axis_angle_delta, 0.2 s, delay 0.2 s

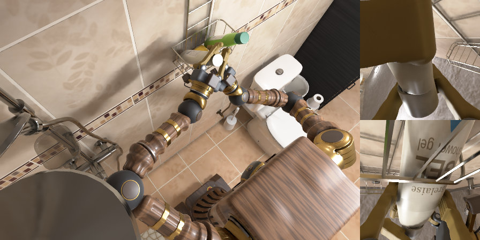R 513 -80 1551, 62 36 70, -25 93 -26, 61. L 478 -107 1610, 38 -86 34, 63 51 58, 15. Camera 179 296 2215, 29 -25 -92, -61 -79 2

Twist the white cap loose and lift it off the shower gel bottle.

right position: 0.1 -0.5 0.3; rotation: 0.98 0.15 0.11 1.7; gripper: 5.0
left position: 0.0 0.4 -0.2; rotation: -0.03 0.60 0.80 0.9; gripper: 5.9
